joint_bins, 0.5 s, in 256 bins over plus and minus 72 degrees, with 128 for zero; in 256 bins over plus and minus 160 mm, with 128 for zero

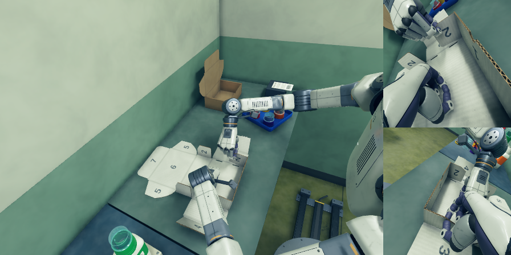R joints 46 33 -52 84 90 -83 -52, 492 -113 838, -22 0 -98, -5 100 1, 0, tips 18 37 106, 20 51 107, 6 45 62, -10 43 56, -22 42 50. L joints 46 28 -65 85 73 -55 -35, 527 26 777, 1 -2 -100, -22 98 -2, 0, tips 18 -40 104, 20 -50 105, 6 -45 63, -10 -43 56, -22 -42 51. Torso joints 702. Base. Camera 283 508 1564, 43 -64 -64, -87 -49 -9

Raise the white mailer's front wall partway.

130 125 128 121 129 126 126 0 127 121 132 127 135 133 128 128 128 128 128 128 128 128 128 128 128 128 128 128 128 128 0 128 128 128 128 128 128 128 128 128 128 128 128 128 128 128 128 128 128 128
